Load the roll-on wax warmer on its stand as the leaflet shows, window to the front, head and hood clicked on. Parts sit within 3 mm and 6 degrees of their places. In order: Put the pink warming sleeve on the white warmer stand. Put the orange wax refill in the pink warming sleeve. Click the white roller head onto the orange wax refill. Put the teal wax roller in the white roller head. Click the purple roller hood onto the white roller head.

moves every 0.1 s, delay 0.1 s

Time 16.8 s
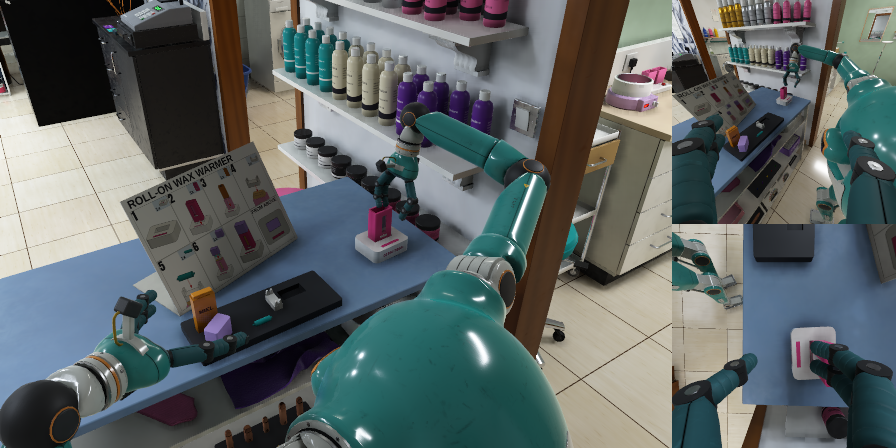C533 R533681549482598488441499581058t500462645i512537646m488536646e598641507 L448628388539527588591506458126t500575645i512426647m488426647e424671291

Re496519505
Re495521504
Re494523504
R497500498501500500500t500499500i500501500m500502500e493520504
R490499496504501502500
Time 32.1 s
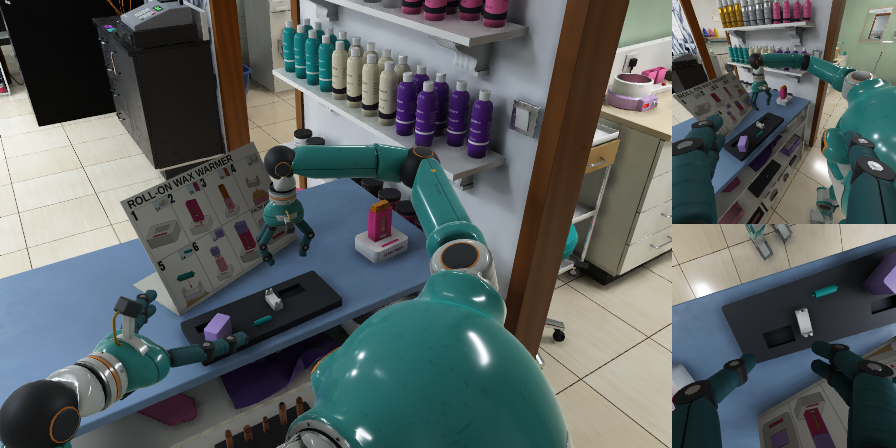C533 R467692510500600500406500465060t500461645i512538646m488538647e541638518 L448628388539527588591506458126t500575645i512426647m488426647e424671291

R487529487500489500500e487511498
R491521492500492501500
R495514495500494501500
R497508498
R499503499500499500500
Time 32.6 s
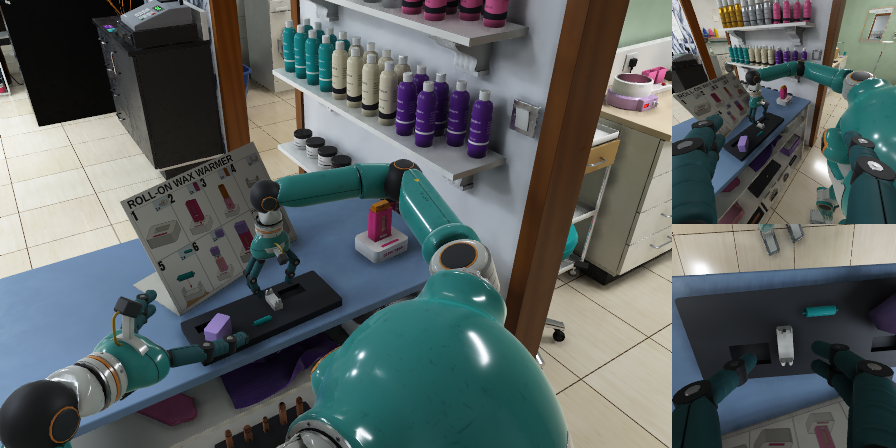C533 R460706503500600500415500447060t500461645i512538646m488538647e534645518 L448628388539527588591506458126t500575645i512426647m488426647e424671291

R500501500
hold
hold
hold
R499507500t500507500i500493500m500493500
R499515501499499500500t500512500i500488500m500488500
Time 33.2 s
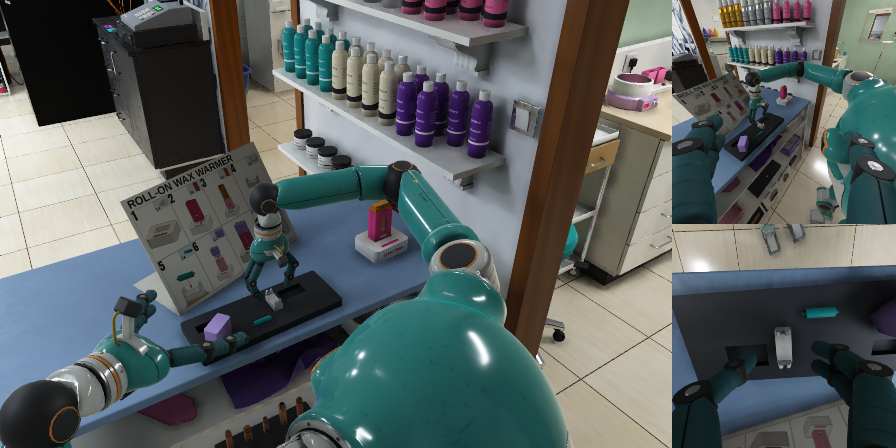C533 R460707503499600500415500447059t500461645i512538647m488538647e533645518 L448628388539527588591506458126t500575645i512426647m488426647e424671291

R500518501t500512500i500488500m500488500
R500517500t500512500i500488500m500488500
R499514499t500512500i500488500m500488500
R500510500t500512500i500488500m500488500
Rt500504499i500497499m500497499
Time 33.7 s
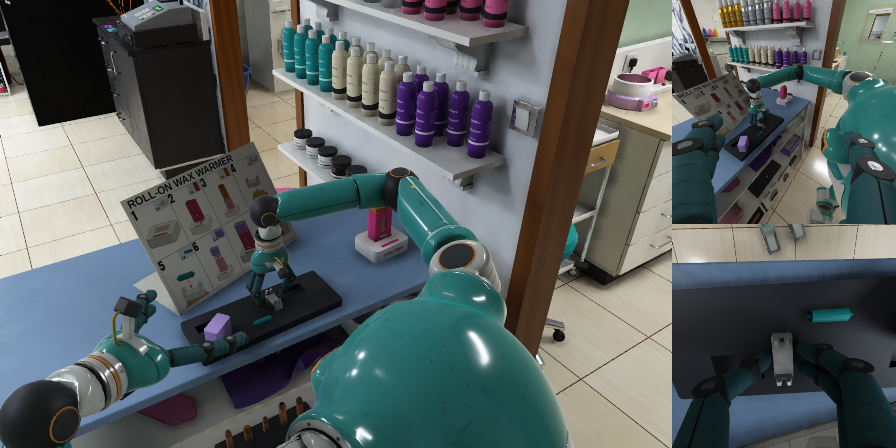C533 R460716503500600499416499446023t500480646i512520647m488520647e533650518 L448628388539527588591506458126t500575645i512426647m488426647e424671291

Rt500513494i500490496m500490496
Rt500523488i500482492m500482492
Rt500528485i500478490m500477490
R500500500i500478491
hold
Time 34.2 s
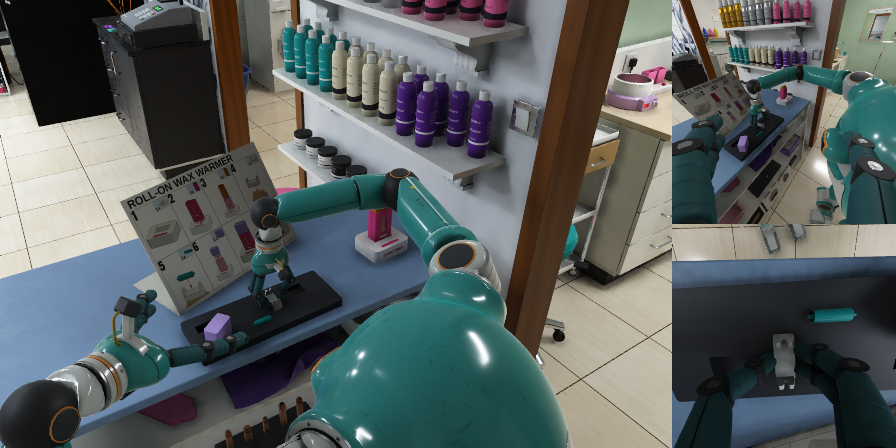C533 R460716503500600499416499446016t500484644i512517646m488517646e533650518 L448628388539527588591506458126t500575645i512426647m488426647e424671291

hold
R501491501500501500500
R504481504500504500500
R509472509500509500500
R514467514500513500500
R518462518500515500500e521479503
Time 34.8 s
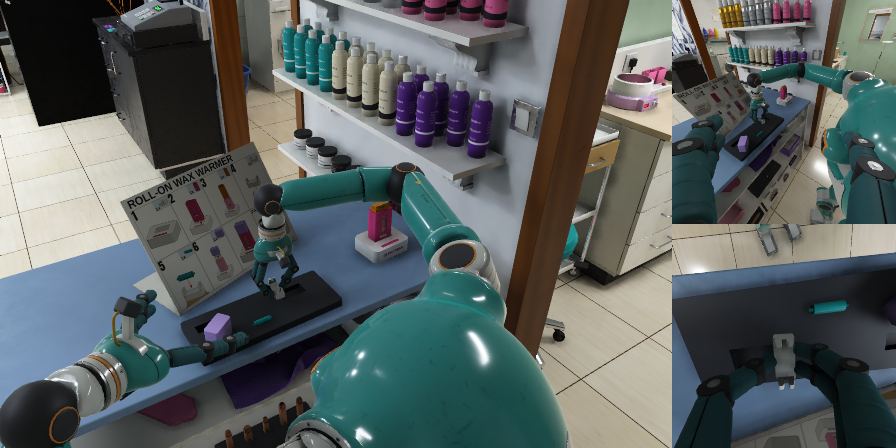C533 R463707506499600500411499454016t500484644i512517646m488517646e535647518 L448628388539527588591506458126t500575645i512426647m488426647e424671291

R521460521500517499500e524478502
R524460523500517499500e523478500
R524461524500517500500
R525464525499518500500
R527466526499518499500
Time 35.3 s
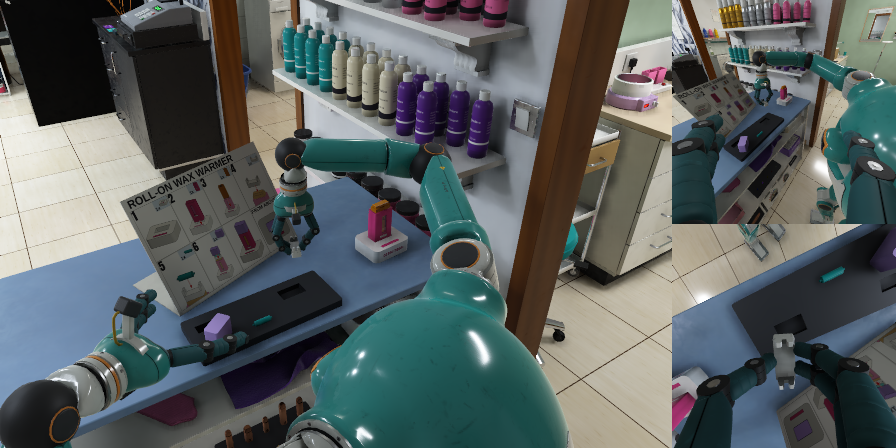C533 R475686518499600500401499485016t500484644i512517646m488517646e548635519 L448628388539527588591506458126t500575645i512426647m488426647e424671291

R528466528500517500500
R529468528500517500500
R530471529500517500500
R531474531500517499500
R532478532500517499500
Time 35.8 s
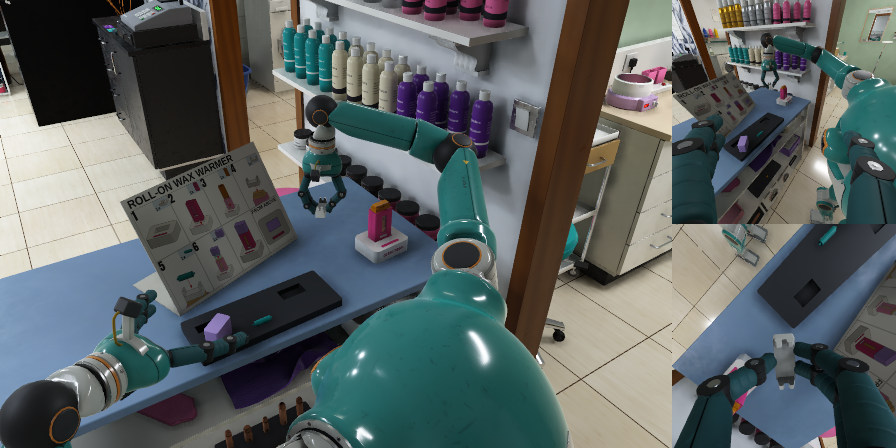C533 R491668534499600500402499518016t500484644i512517646m488517646e561629517 L448628388539527588591506458126t500575645i512426647m488426647e424671291

R533481533500518500500
R535487534500518500500
R536493535500517500500
R536501535500517499500t500525487i500478490
R536508535500518499500
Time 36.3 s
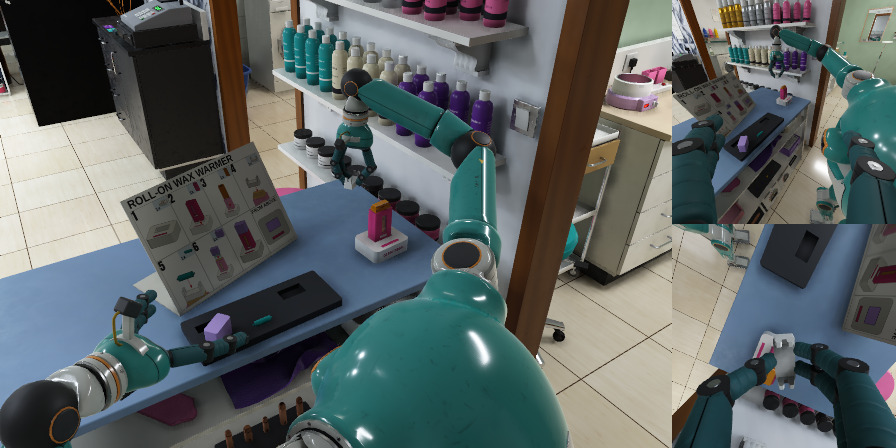C533 R510661552499600499413499549016t500484644i512517646m488517646e570627515 L448628388539527588591506458126t500575645i512426647m488426647e424671291

R533519532500518500500
R530527529501517500500
R523531523501516500500
R516532516500515500500
R509528509500511500500e506501498
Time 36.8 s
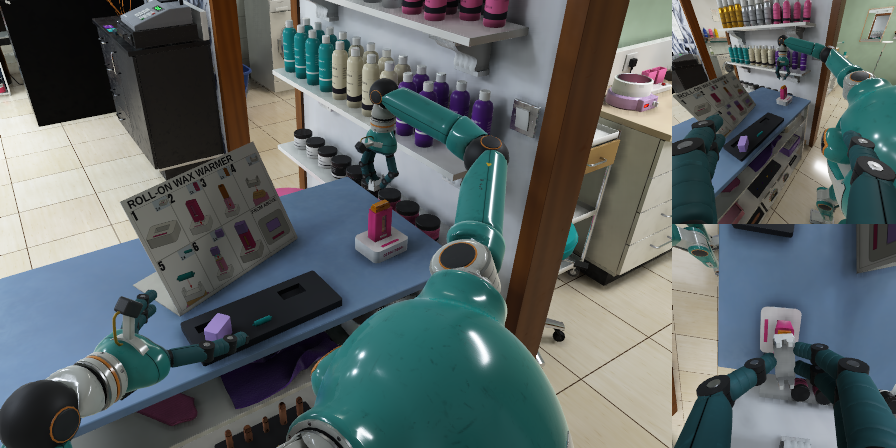C533 R526673567499600500433499574016t500484644i512517646m488517646e577629514 L448628388539527588591506458126t500575645i512426647m488426647e424671291

R504521504500507500500
R502513501501505500500
R501508501
R500503501500501500500
hold
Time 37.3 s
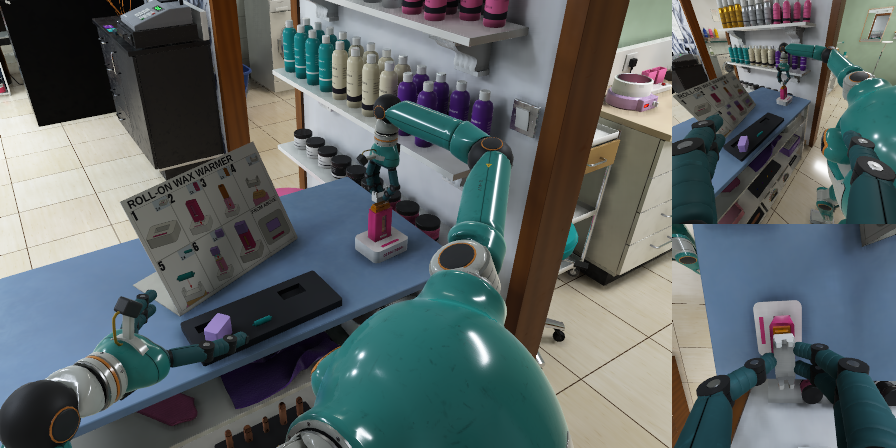C533 R528682569499600500442499581016t500484644i512517646m488517646e579630513 L448628388539527588591506458126t500575645i512426647m488426647e424671291

hold
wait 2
R501503499501500501500
R501505498502499502500
R501504498502499502500
R501503499
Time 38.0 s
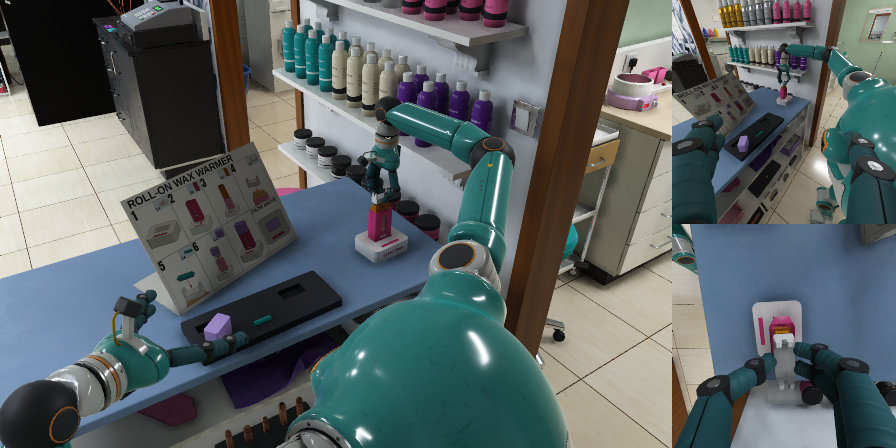C533 R528683568498600502441497581016t500484644i512517646m488517646e580630513 L448628388539527588591506458126t500575645i512426647m488426647e424671291

R500504500
R500504500
R500504500
R500503500
R500503500
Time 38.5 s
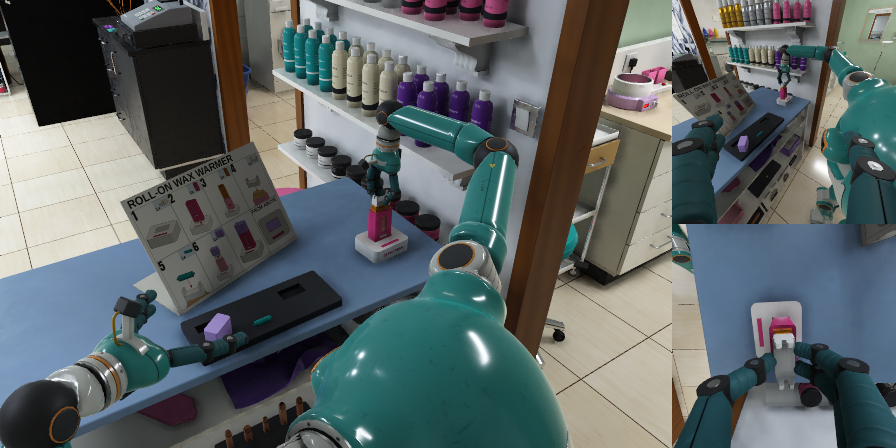C533 R529685568497600502441496581016t500484644i512517645m488517646e581630512 L448628388539527588591506458126t500575645i512426647m488426647e424671291

hold
hold
hold
R500504500
R499506500
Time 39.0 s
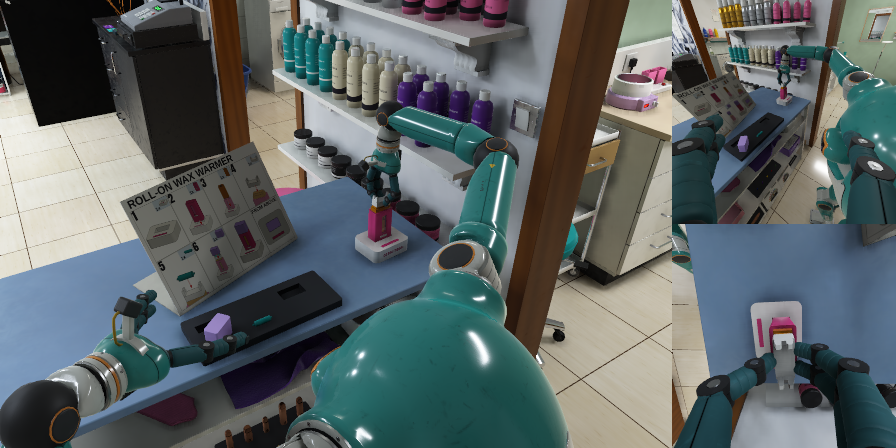C533 R529686568496600502441496581016t500484644i512517645m488517646e581630512 L448628388539527588591506458126t500575645i512426647m488426647e424671291

R500508500
R500510500
R500510501
R500511501
hold
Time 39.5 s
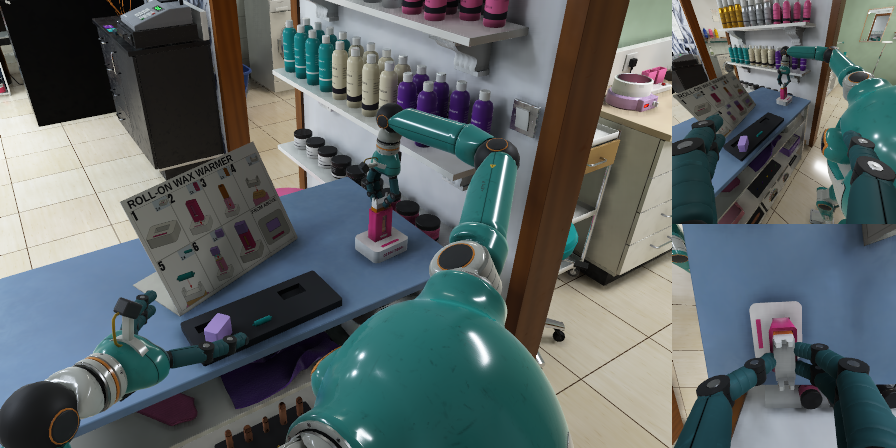C533 R529687568496600503441495581015t500484644i512517645m488517645e582630512 L448628388539527588591506458126t500575645i512426647m488426647e424671291

R500509500t500526486i500479491
R500505501
R500501501
R500497500
R500494500
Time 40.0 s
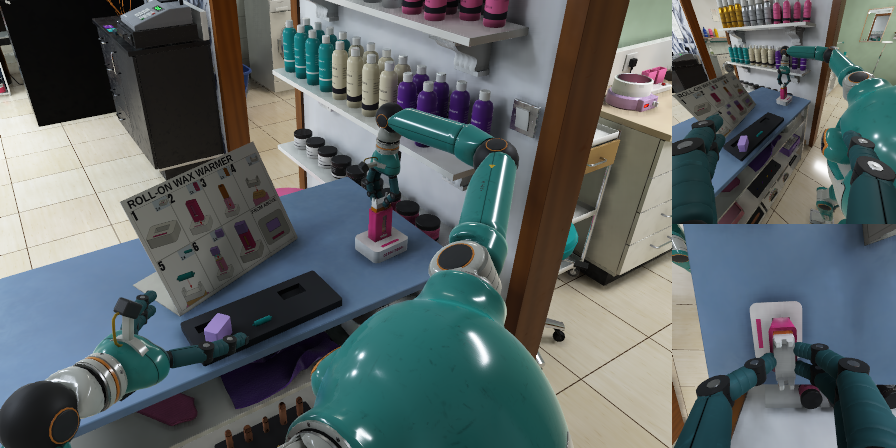C533 R529687568497600502441496581015t500484644i512517645m488517646e581630512 L448628388539527588591506458126t500575645i512426647m488426647e424671291

R500493500
hold
R500498500
hold
hold
hold
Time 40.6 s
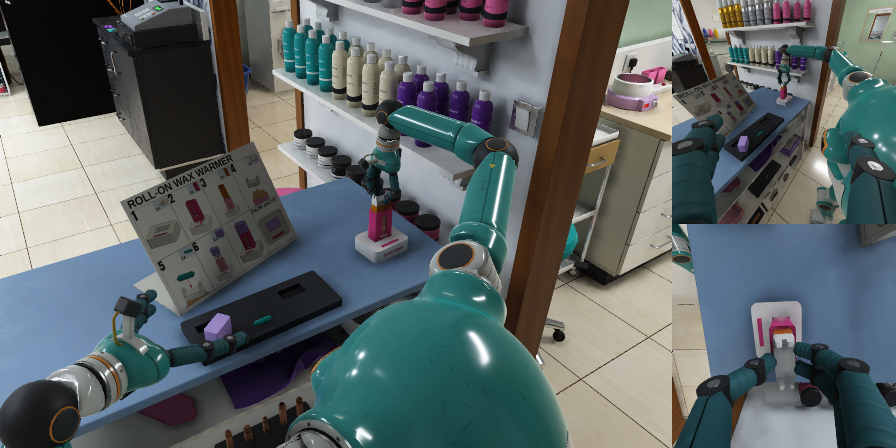C533 R529685568497600502441496581015t500484644i512517646m488517646e581630512 L448628388539527588591506458126t500575645i512426647m488426647e424671291

R500502500
R500505500
R500505500
R500503500
R500502500
hold
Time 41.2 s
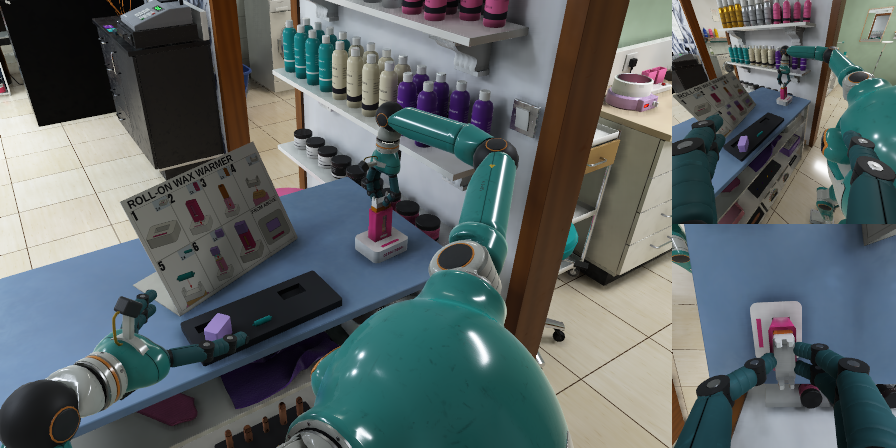C533 R529686568497600502441496581015t500484644i512517646m488517646e581630512 L448628388539527588591506458126t500575645i512426647m488426647e424671291

hold
R500500500
hold
Rt500518491i500482493m500482493
Rt500505501i500499502m500499502
Rt500475508i500521506m500521506
Rt500457507i500550503m500550503
Rt500446499i500550499m500550499
Rt500465495
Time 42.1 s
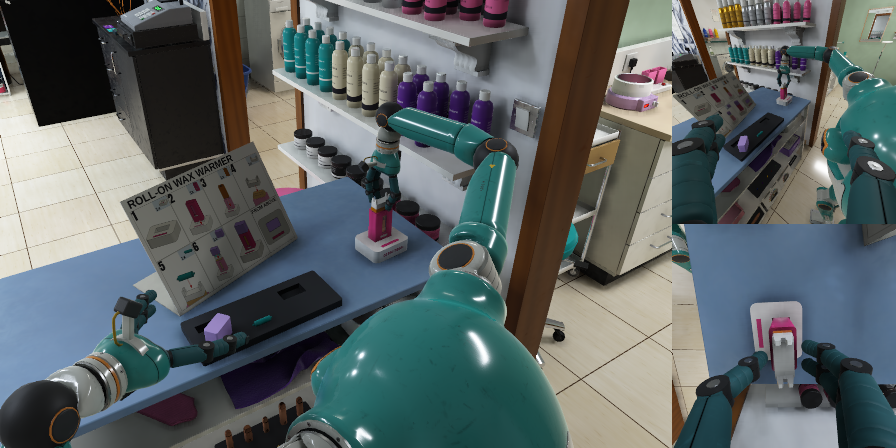C533 R529686568497600502441496581057t500463652i512537652m488537652e581630512 L448628388539527588591506458126t500575645i512426647m488426647e424671291

Rt500480494i500517495m500517495
hold
Rt500495498
Rt500497499
R500495500t500508500i500492500m500492500
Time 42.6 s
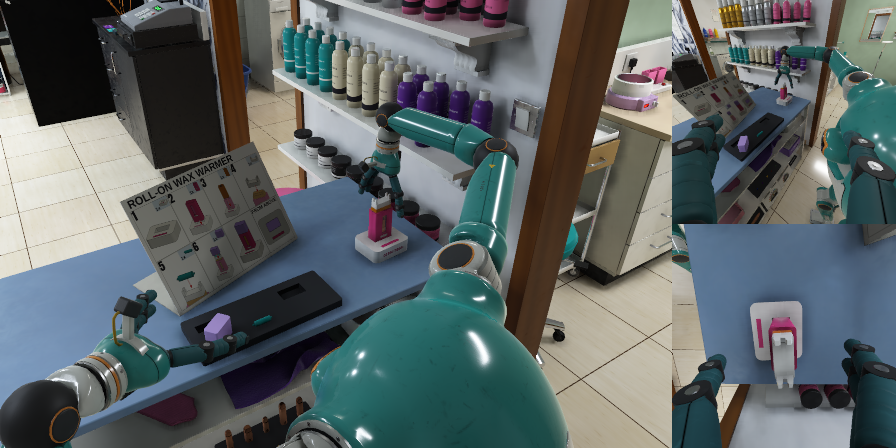C533 R529686568497600502441496581126t500426646i512574647m488574647e581630512 L448628388539527588591506458126t500575645i512426647m488426647e424671291

R500486500t500512500i500488500m500488500
R498481497t500511500i500489500m500489500
R495483494t500509499i500490499m500490499
R489488487500500499500t500507499i500490499m500490499
R481492478t500506500i500489500m500490500
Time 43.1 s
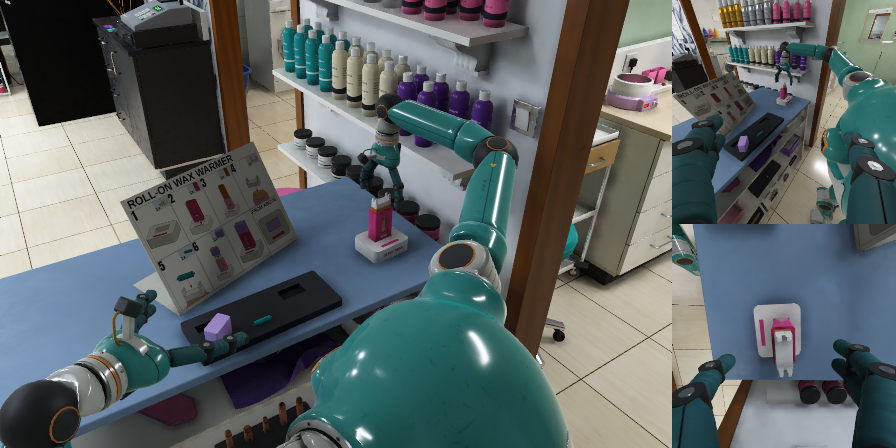C533 R528680567496600503441496581105t500438646i512560647m488560647e581629512 L448628388539527588591506458126t500575645i512426647m488426647e424671291

R473494470499501499500t500506500i500488500m500488500
R468496464t500507500i500488496m500488496
R465498460t500508500i500488492m500488493
R463499459500501500500t500508500i500487485m500487486
R463501459499501499500t500508497i500488487m500488487e481499505
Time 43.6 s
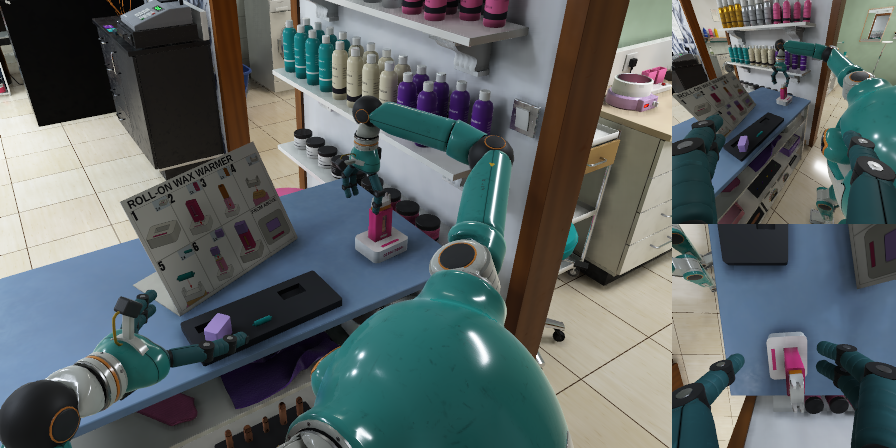C533 R512677551498600502442497581076t500448646i512541643m488541643e578629513 L448628388539527588591506458126t500575645i512426647m488426647e424671291

R464503459t500509494i500489492m500489491
R464504460499501500500t500509490i500490497m500490496
R464507460t500513487i500495500m500494500
R464508460499501500500t500511490i500495500m500495500
R464510460t500508494i500496500m500496500
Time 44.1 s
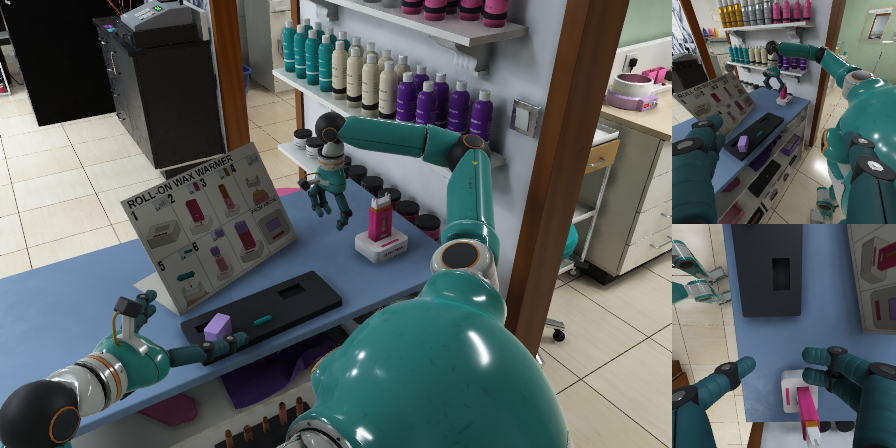C533 R492679528498600502443498582043t500464636i512525630m488524630e566630517 L448628388539527588591506458126t500575645i512426647m488426647e424671291

R465512460500501499500t500506498e464504503
R465515461t500505500e462503501
R466518462t500506500
R467522462499501500500t500505499m500499499
R468526464499501500500t500503500m500499500
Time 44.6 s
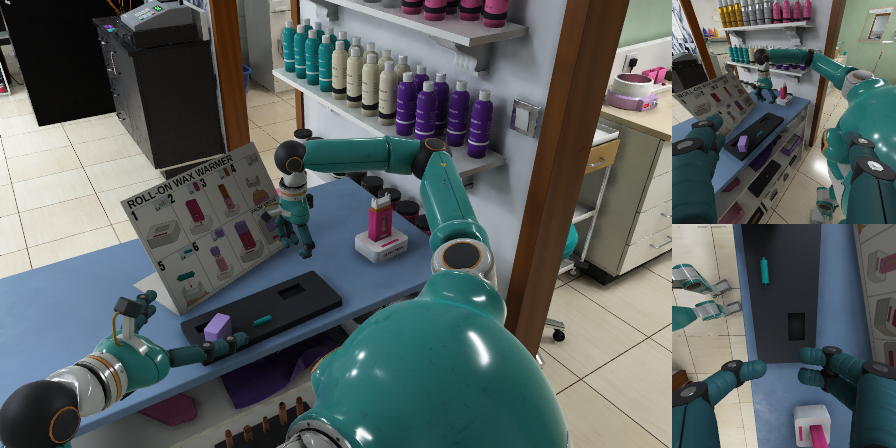C533 R472686507500600502445499583028t500475630i512521630m488521631e546633518 L448628388539527588591506458126t500575645i512426647m488426647e424671291

R470531467t500501499i500498499m500498499
R474534471499501500500t500504498i500495498m500495499
R480537477t500501500i500500501m500501500
R487535484t500500501i500502501m500502501
R493529491500501500500
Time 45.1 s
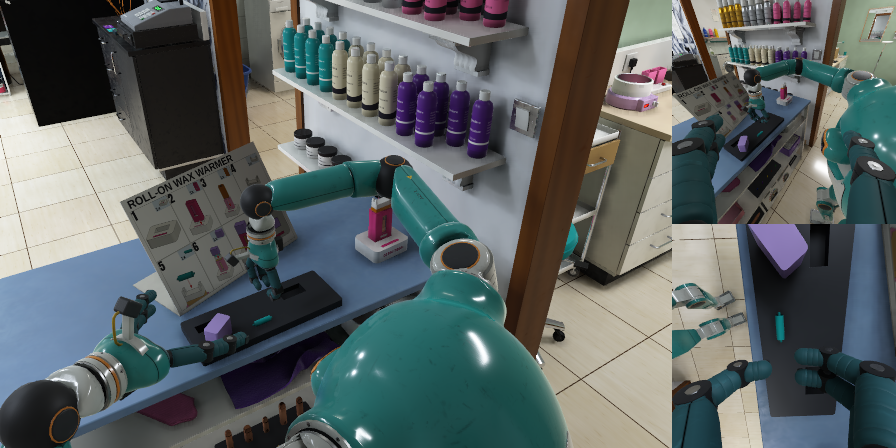C533 R457703490500600500446500584021t500480628i512518629m488518630e527642516 L448628388539527588591506458126t500575645i512426647m488426647e424671291

R497520497
R499512499t500499500
R500506500
hold
Re500496500
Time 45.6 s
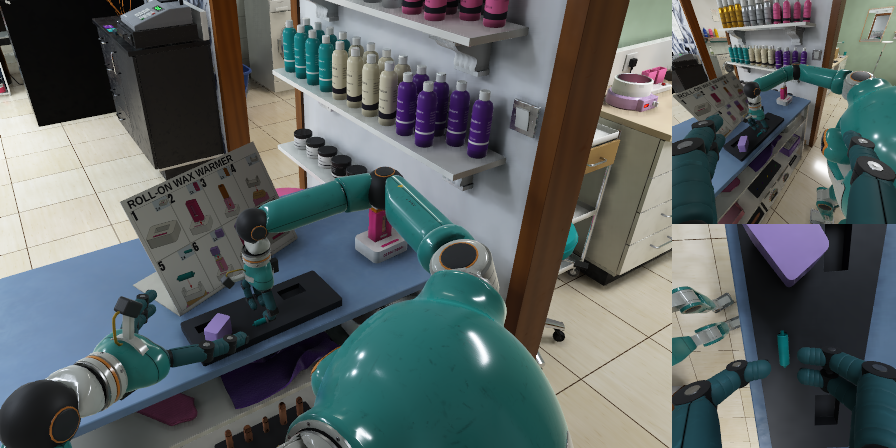C533 R455713487501600500447500585025t500479629i512521631m488520631e524648515 L448628388539527588591506458126t500575645i512426647m488426647e424671291

hold
R500500500
hold
hold
hold
R500506499500499500500t500502500i500499500m500499500
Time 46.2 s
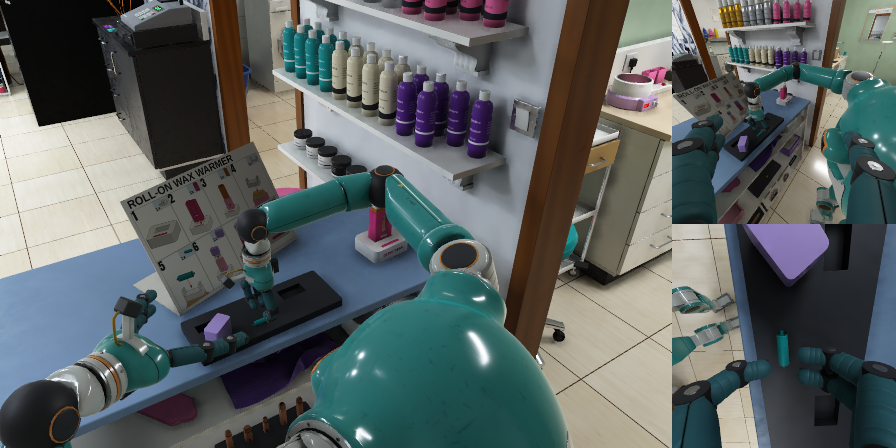C533 R455713488500600500447500585025t500478629i512521631m488520631e524647515 L448628388539527588591506458126t500575645i512426647m488426647e424671291

R499511497500498500500t500504499i500497499m500497499
R499514498t500501500i500499500m500499500
R499513500t500503499i500497499m500497499
R500511500t500499501i500500501m500500501
R500508499
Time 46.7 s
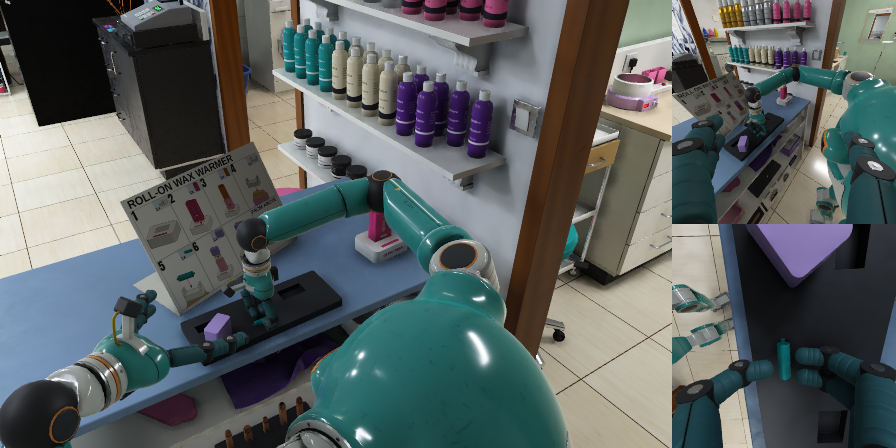C533 R455719487501600500445500584020t500481629i512518630m488518630e523650515 L448628388539527588591506458126t500575645i512426647m488426647e424671291

hold
Rt500499500m500501500
Ri500501500
hold
Rt500504500i500496500m500496500
Rt500505500
Ri500495500m500496500
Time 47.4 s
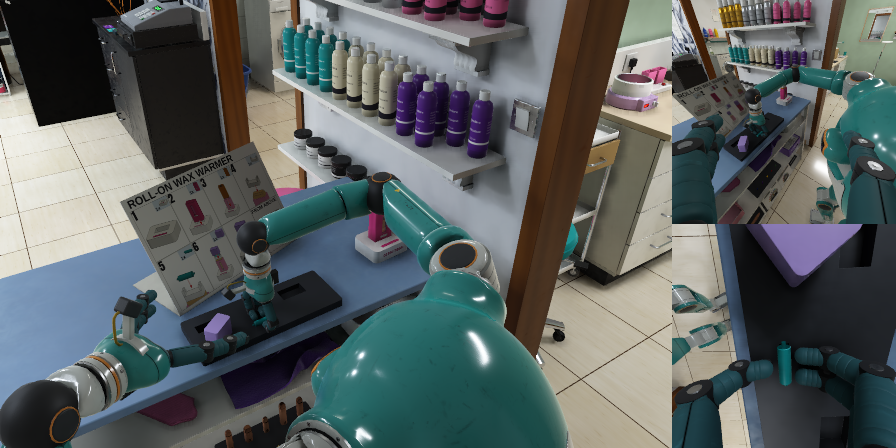C533 R455721487500600500445500584018t500482629i512517630m488517630e523651514 L448628388539527588591506458126t500575645i512426647m488426647e424671291

Rt500503500i500495500m500496500
Rt500503500i500496500m500496500
Ri500500501m500496500
Rt500503500m500501500
Rt500500499i500499500m500499500
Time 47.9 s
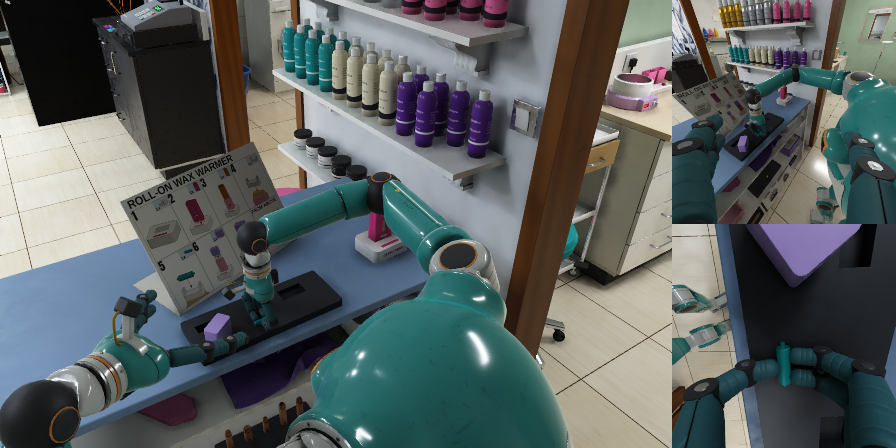C533 R455721487500600500445500584009t500486629i512513630m488513630e523651514 L448628388539527588591506458126t500575645i512426647m488426647e424671291

Rt500501499i500497499m500498499
hold
Rt500502499i500496499m500497499
Ri500497499
hold
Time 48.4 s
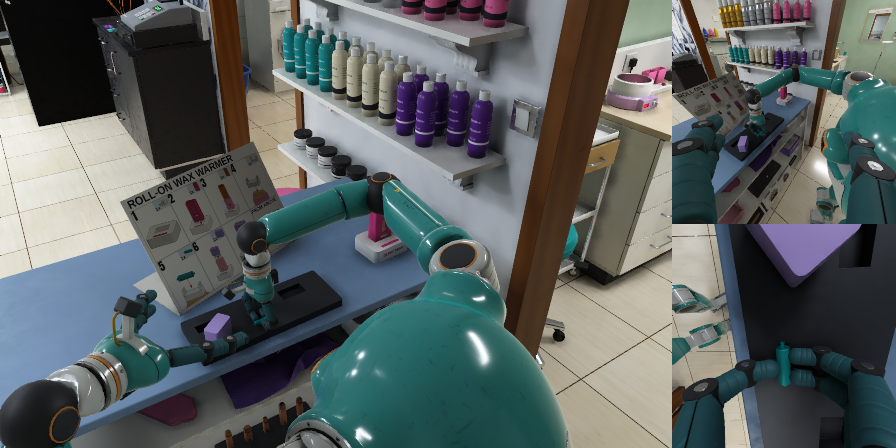C533 R455721487500600500445500584009t500486629i512512630m488512630e523651514 L448628388539527588591506458126t500575645i512426647m488426647e424671291

hold
R501492500
R501481501
R503469505500499501500
R507463510
R513459517
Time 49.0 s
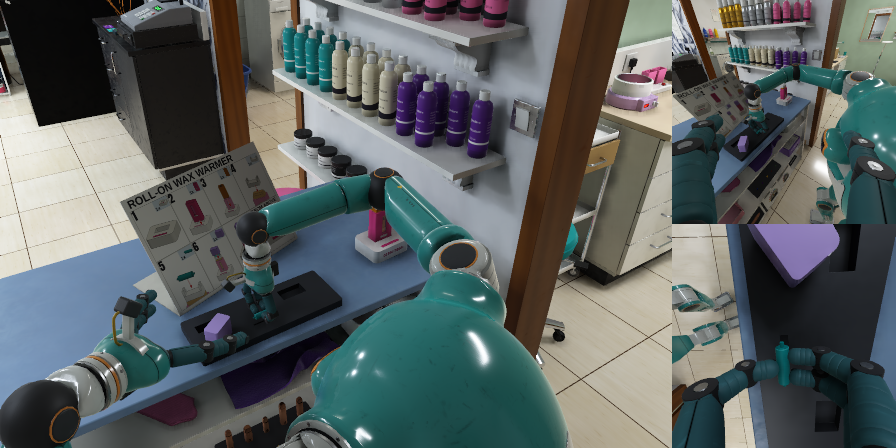C533 R456713488500600500444500583008t500486629i512512630m488512630e525647515 L448628388539527588591506458126t500575645i512426647m488426647e424671291

R518460522e524477505
R522463527500499500500e529478505
R525468530
R528474533
R530476535500499499500
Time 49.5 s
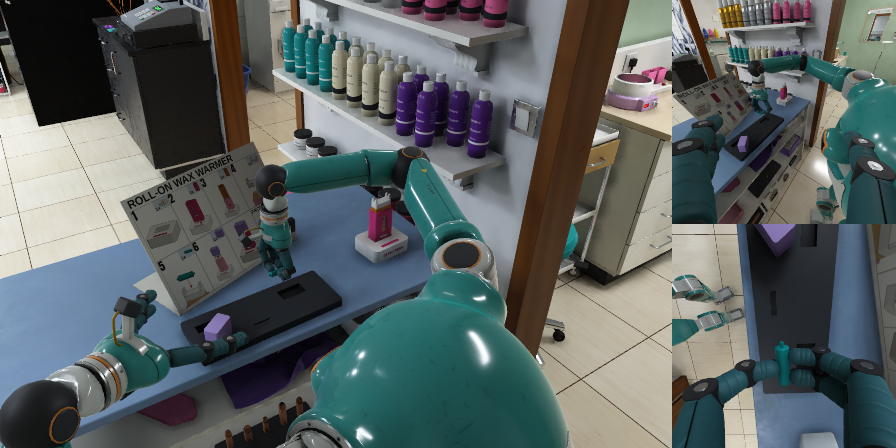C533 R466693500499600500444500583008t500486629i512512630m488512630e539636518 L448628388539527588591506458126t500575645i512426647m488426647e424671291

R531480536
R532484536
R532486537
R533488538500499500500
R533491538
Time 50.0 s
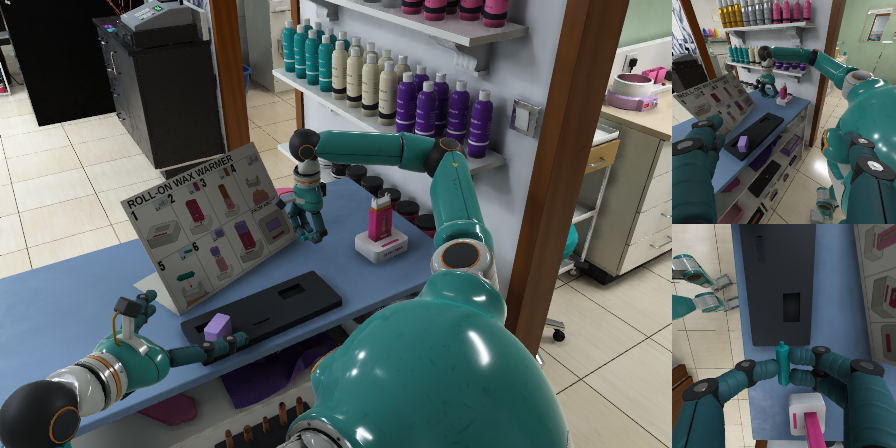C533 R483682520500600500443500582008t500486629i512512630m488512630e557632518 L448628388539527588591506458126t500575645i512426647m488426647e424671291

R533493537
R534495538e524494493
R534497538
R534498538500499500500
R534500538
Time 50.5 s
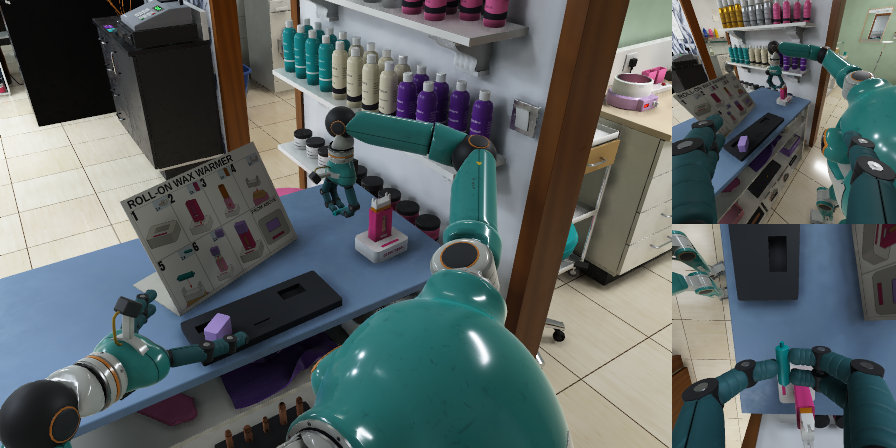C533 R502678540500600500442500582008t500486629i512512630m488512630e572629515 L448628388539527588591506458126t500575645i512426647m488426647e424671291

R534501538
R533503537501499500500
R531505534
R527505530
R520505523
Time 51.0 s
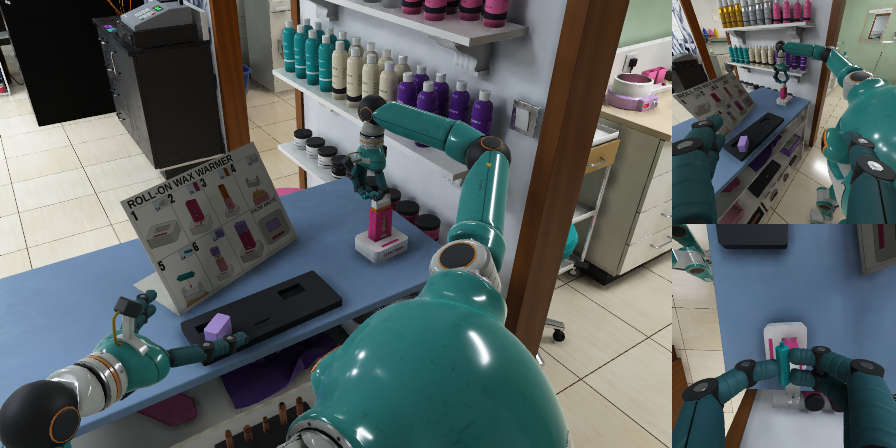C533 R521679560500600499441500581008t500486629i512512630m488512630e578630514 L448628388539527588591506458126t500575645i512426647m488426647e424671291

R514505516
R508505510
R504503505
R502502502
hold
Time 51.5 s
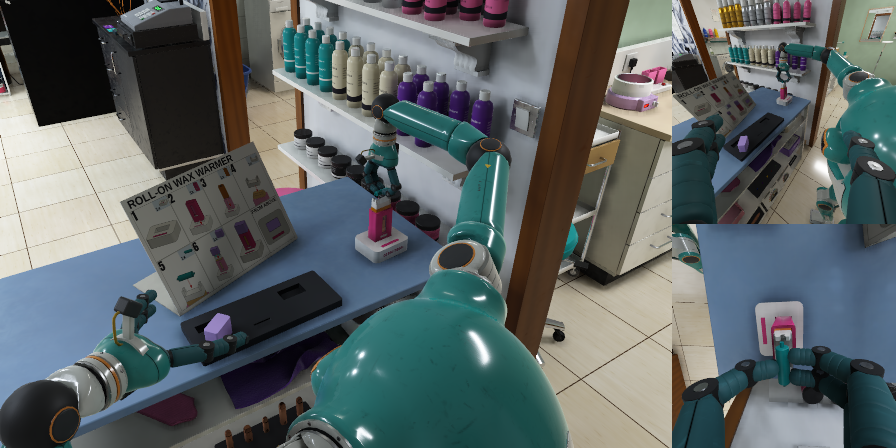C533 R528682568500600500441501581008t500486629i512512630m488512630e578631514 L448628388539527588591506458126t500575645i512426647m488426647e424671291

hold
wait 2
R499501500
R498502499501501499500
R498504499
R499504499
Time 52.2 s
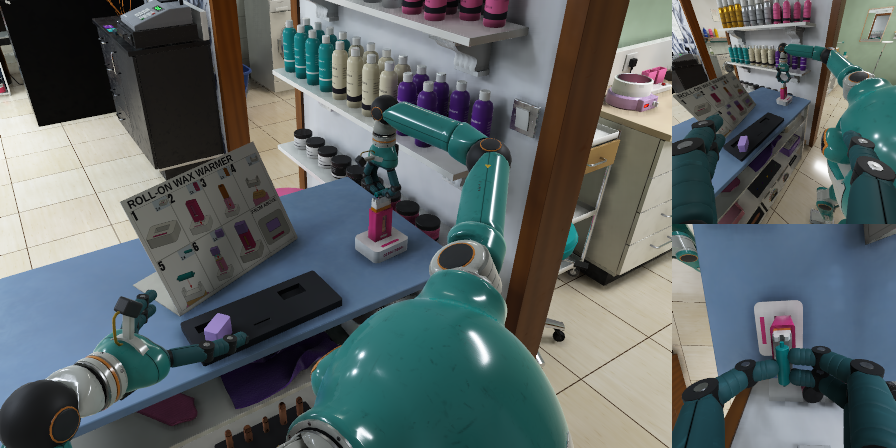C533 R528683568501600501442500581008t500486629i512512630m488512630e578631514 L448628388539527588591506458126t500575645i512426647m488426647e424671291

R500504500
R500505500
R500505500
R500505500
R500505500
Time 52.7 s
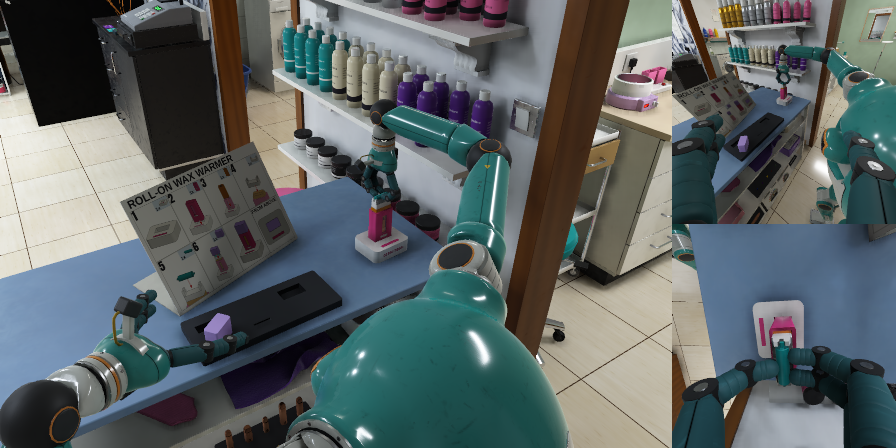C533 R528685568501600501442500581008t500486629i512512630m488512630e578631514 L448628388539527588591506458126t500575645i512426647m488426647e424671291

R500504500
hold
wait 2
Rt500500502i500500502m500500502
Rt500487512i500513512m500513512
Rt500466519i500537519m500537519
